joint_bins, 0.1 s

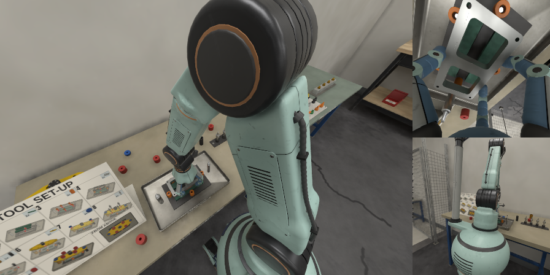R joints -15 14 137 -6 22 -160, 299 84 70, 0 0 -100, -100 -1 0, 83, tips 0 -65 146, 33 25 146, -35 25 146. Torso joints 287. Base. Camera 36 166 694, 53 -37 -77, -57 -82 0

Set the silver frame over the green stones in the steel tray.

128 132 123 128 136 127 122 128 128 128 128 128 128 128 128 128 128 128 128 128
